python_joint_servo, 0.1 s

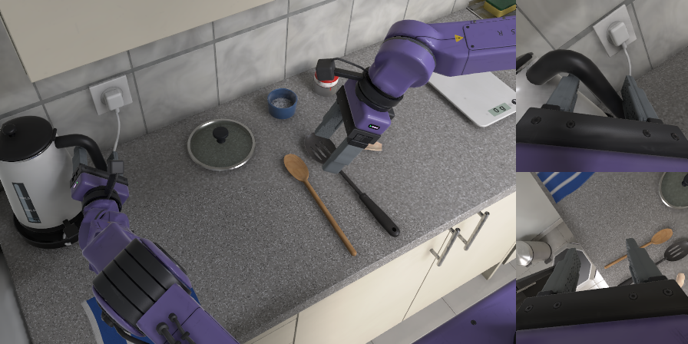R joints 139 35 61 108 113 65 -24, 474 -26 320, 18 40 -90, 91 -42 -1, 66. L joints 108 19 9 67 -54 48 141, 793 297 164, 96 -24 -12, -26 -72 -64, 60. Torso joints 842. Camera 31 367 992, 53 -31 -79, -50 -87 0
right.servo_j([2.424, 0.606, 1.062, 1.889, 1.967, 1.142, -0.415])
right.gripper.move(0.066)
left.servo_j([1.892, 0.336, 0.163, 1.164, -0.949, 0.842, 2.456])
left.gripper.move(0.060)
torso.move(0.842)

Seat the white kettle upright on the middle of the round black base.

right.servo_j([2.433, 0.615, 1.063, 1.900, 1.966, 1.143, -0.411])
left.servo_j([1.919, 0.373, 0.123, 1.185, -1.174, 0.920, 2.536])
left.gripper.move(0.053)
torso.move(0.841)
